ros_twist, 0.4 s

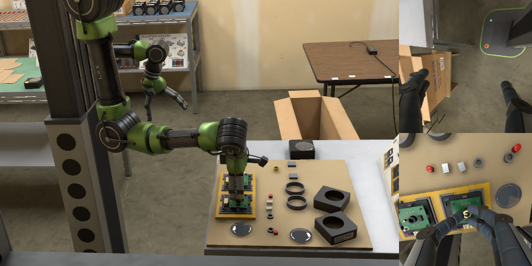R 424 -263 990, 1 0 -100, -6 -100 0, 4, tips 0 -11 144, 12 12 146, -12 8 146. L 137 220 1031, 34 0 -94, -94 0 -34, 126, tips 0 75 145, 12 -74 147, -12 -74 147. Base. Camera 490 -1396 1762, -13 88 -45, 99 11 -6

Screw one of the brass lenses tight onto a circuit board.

right_twist: {linear: {x: 0.002, y: -0.003, z: 0.001}, angular: {x: 0.01, y: -0.02, z: -1.95}}
right_gripper: {position: 0.000}
right_thumb: {thumb_x: 0.000, thumb_y: 0.000, thumb_z: 0.000}
right_index: {index_x: 0.000, index_y: -0.004, index_z: -0.001}
right_middle: {middle_x: 0.000, middle_y: 0.000, middle_z: 0.000}
left_twist: {linear: {x: -0.001, y: 0.000, z: 0.000}, angular: {x: 0.00, y: 0.00, z: 0.00}}
left_gripper: {position: 0.126}
left_thumb: {thumb_x: 0.000, thumb_y: 0.000, thumb_z: 0.000}
left_index: {index_x: 0.000, index_y: 0.000, index_z: 0.000}
left_middle: {middle_x: 0.000, middle_y: 0.000, middle_z: 0.000}
cmd_vel: {linear: {x: 0.000, y: 0.000}, angular: {z: 0.000}}
